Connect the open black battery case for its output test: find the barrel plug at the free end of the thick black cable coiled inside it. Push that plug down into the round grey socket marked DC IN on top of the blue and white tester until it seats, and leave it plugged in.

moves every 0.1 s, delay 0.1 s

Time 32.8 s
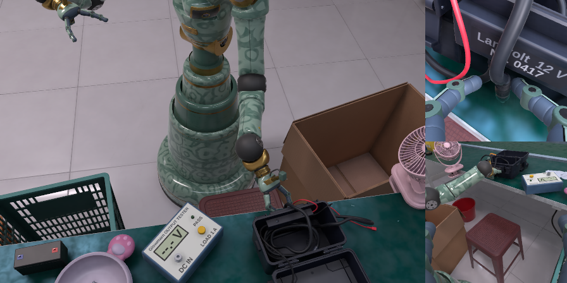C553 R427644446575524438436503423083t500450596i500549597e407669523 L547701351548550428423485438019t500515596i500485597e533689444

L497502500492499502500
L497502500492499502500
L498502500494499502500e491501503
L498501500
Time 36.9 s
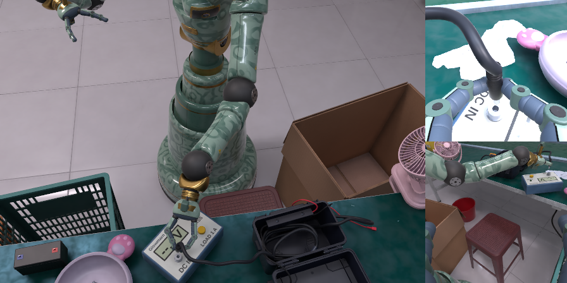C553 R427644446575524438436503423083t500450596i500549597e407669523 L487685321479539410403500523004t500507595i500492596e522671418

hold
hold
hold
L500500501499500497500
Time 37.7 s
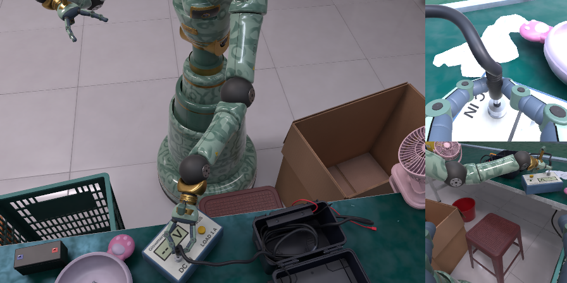C553 R427644446575524438436503423083t500450596i500549597e407669523 L486688321482539410403508523004t500507595i500492596e520671418

L500500501
hold
hold
L501500501
L501502501
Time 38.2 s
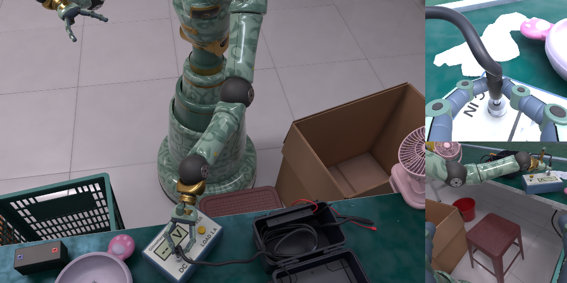C553 R427644446575524438436503423083t500450596i500549597e407669523 L486689321482539410403508523004t500507595i500492596e520671418

L500503501
L500502501
hold
hold
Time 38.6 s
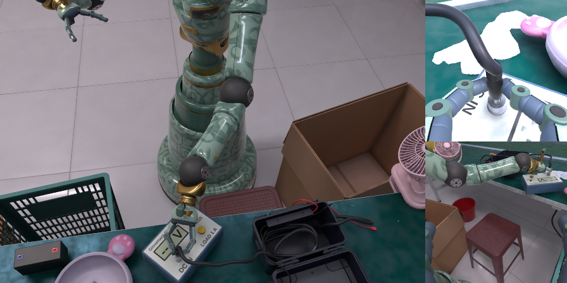C553 R427644446575524438436503423083t500450596i500549597e407669523 L486689321482539410403508523004t500507595i500492596e520671418

L500502501t500476483i500534470
L500504501t500471474i500537455
L500505501t500470472i500537452
L500506501
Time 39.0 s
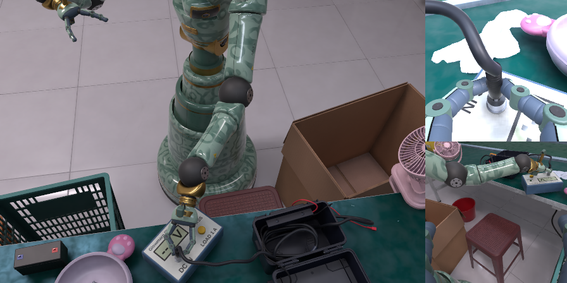C553 R427644446575524438436503423083t500450596i500549597e407669523 L486691321482538409403509523003t500506594i500492596e519671418

L501507501t500471473
L501508501t500472475i500538452
L501507501
L501507501
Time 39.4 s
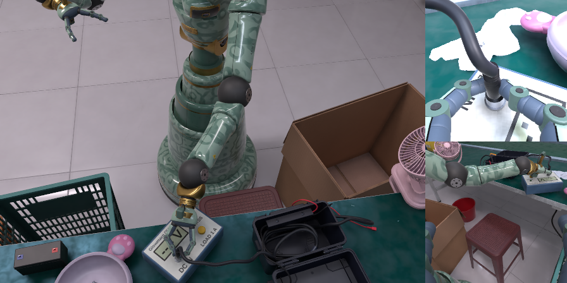C553 R427644446575524438436503423083t500450596i500549597e407669523 L486692321482538409403509523003t500505594i500491595e519671418

hold
hold
L502504501
L502502501
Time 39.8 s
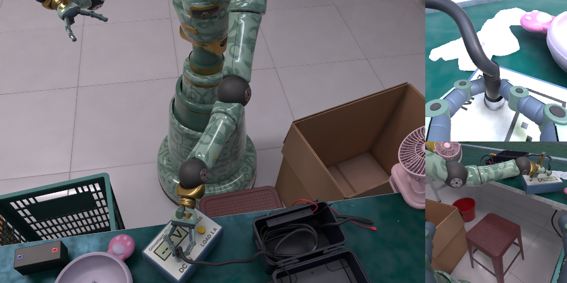C553 R427644446575524438436503423083t500450596i500549597e407669523 L486692321482538409403509523003t500505594i500491595e518671418

L502500501
L501498501
hold
hold
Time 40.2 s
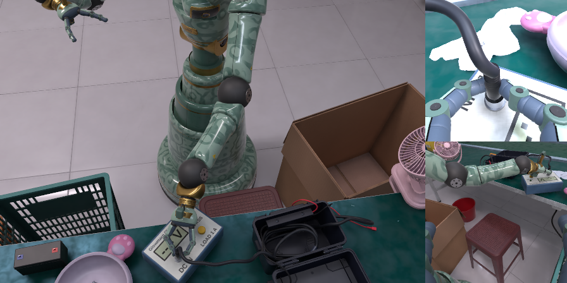C553 R427644446575524438436503423083t500450596i500549597e407669523 L486692321482539410403509523003t500505594i500491595e519671418

L502498501
hold
hold
L501500501t500477483i500536466
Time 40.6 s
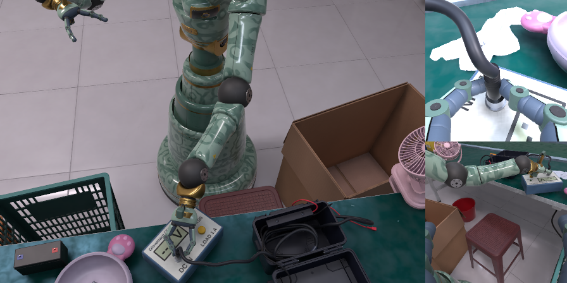C553 R427644446575524438436503423083t500450596i500549597e407669523 L486692321482539410403508523003t500506594i500491595e519671418

Lt500491496i500517492
Lt500501500i500499500
L500500502t500503500i500497500
L501498505t500504500i500495500
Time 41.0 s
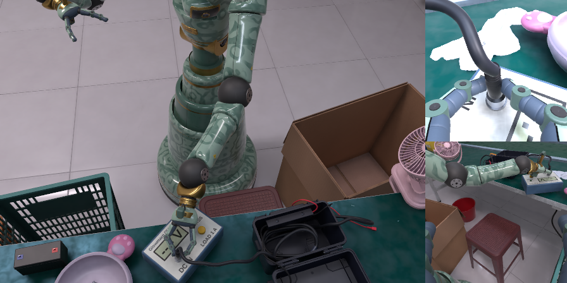C553 R427644446575524438436503423083t500450596i500549597e407669523 L486692321482539410403509523008t500508595i500489596e519671418

L502495508t500512500i500490500
L503490514t500511501i500489500
L504486521t500509501i500493500
L505482524t500504501e516512513
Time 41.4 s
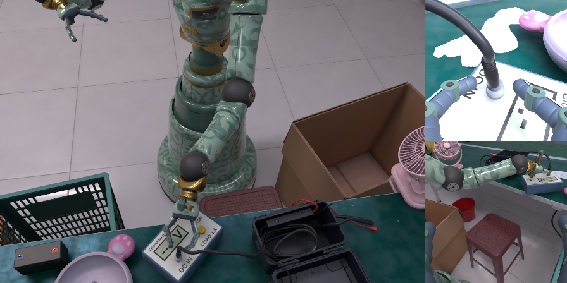C553 R427644446575524438436503423083t500450596i500549597e407669523 L487688327482539410403509523029t500519595i500479596e523676423

L505480524t500502501i500500501e516509511
L504481520
L503484515
L503491508
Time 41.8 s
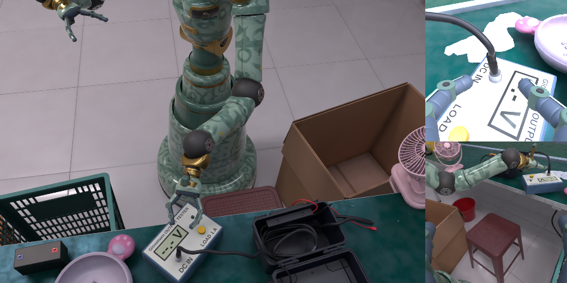C553 R427644446575524438436503423083t500450596i500549597e408669523 L489681335482539410403509523031t500521596i500479597e529679427

hold
L501499501
hold
hold
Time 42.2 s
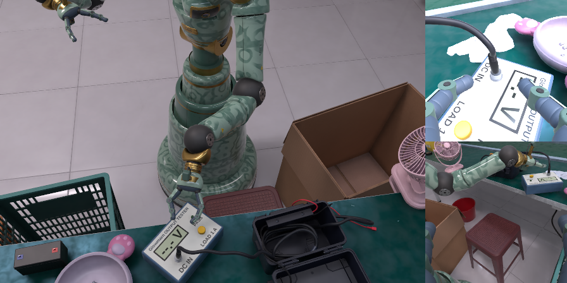C553 R427644446575524438436503423083t500450596i500549597e407669523 L489680336482539410403509523031t500521596i500479597e529679427

hold
hold
hold
hold
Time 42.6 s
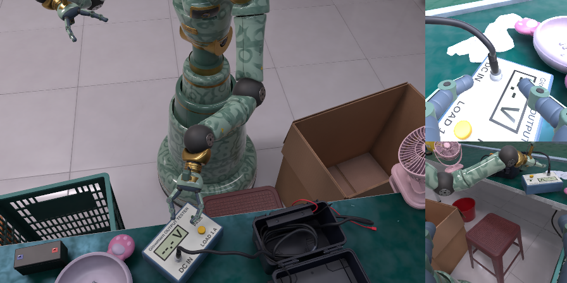C553 R427644446575524438436503423083t500450596i500549597e407669523 L489680336482539410403509523031t500521596i500479597e529679427

hold
hold
hold
hold
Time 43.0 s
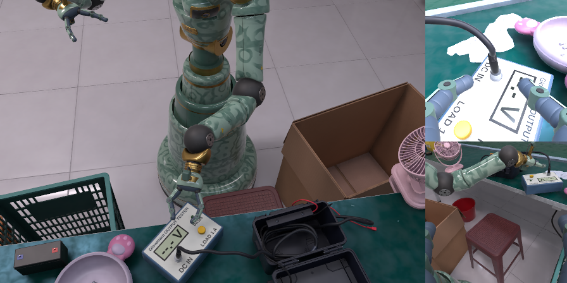C553 R427644446575524438436503423083t500450596i500549597e407669523 L489680336482539410403509523031t500521596i500479597e529679427

done
